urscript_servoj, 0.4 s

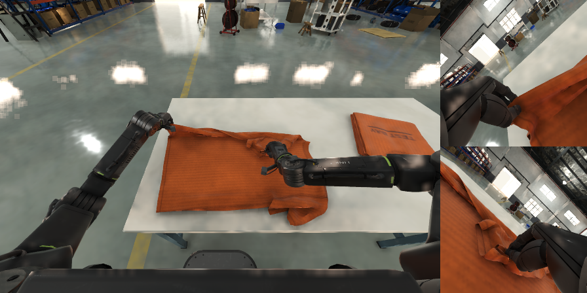R joints 85 57 -122 124 -5 -63 109, 516 -207 855, 42 1 -91, 91 0 42, 0, tips 14 47 99, 19 49 106, 4 44 105, -10 38 100, -24 42 92. L joints 37 35 -32 94 21 -63 32, 644 236 887, 26 0 -97, -97 0 -26, 0, tips 16 -42 100, 20 -52 106, 3 -48 104, -11 -43 102, -23 -45 92. Torso joints 694. Base. Head 0 50. Camera 131 0 1360, 64 0 -77, 0 -100 0
servoj([1.4789, 1.0025, -2.1264, 2.1609, -0.0950, -1.1051, 1.9041]) # right
rq_move(255) # right
set_thumb([0.014, 0.047, 0.099]) # right
set_index([0.019, 0.049, 0.106]) # right
set_middle([0.004, 0.044, 0.105]) # right
set_ring([-0.010, 0.038, 0.100]) # right
set_little([-0.024, 0.042, 0.092]) # right
servoj([0.6455, 0.6037, -0.5574, 1.6439, 0.3741, -1.1040, 0.5649]) # left
rq_move(255) # left
set_thumb([0.016, -0.042, 0.100]) # left
set_index([0.020, -0.052, 0.106]) # left
set_middle([0.003, -0.048, 0.104]) # left
set_ring([-0.011, -0.043, 0.102]) # left
set_little([-0.023, -0.045, 0.092]) # left
set_torso([0.694])
set_base([0.000, 0.000, 0.0000])
set_head([0.0012, 0.8717])

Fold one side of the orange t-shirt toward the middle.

servoj([1.4791, 1.0037, -2.1265, 2.1622, -0.0957, -1.1047, 1.9043]) # right
set_thumb([0.018, 0.067, 0.084]) # right
set_index([0.016, 0.025, 0.094]) # right
set_middle([0.004, 0.036, 0.099]) # right
set_ring([-0.010, 0.038, 0.099]) # right
set_little([-0.023, 0.042, 0.092]) # right
servoj([0.6056, 0.6171, -0.5532, 1.6787, 0.3610, -1.1019, 0.5822]) # left
set_thumb([0.018, -0.066, 0.084]) # left
set_index([0.016, -0.028, 0.095]) # left
set_middle([0.004, -0.039, 0.100]) # left
set_base([0.000, 0.000, -0.0002])
